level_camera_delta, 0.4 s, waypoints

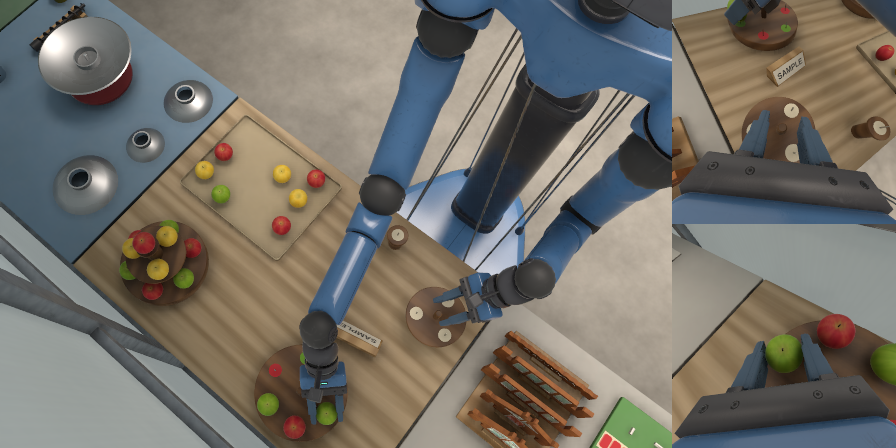R -21 1310 22, 7 70 -71, -100 0 -9, 47. L 235 1239 236, -67 73 -14, -21 0 98, 40. Base. Camera 1373, 0 94 33, 100 0 0

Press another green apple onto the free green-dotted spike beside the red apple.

R500528499500500500494 L500500500 B500500500
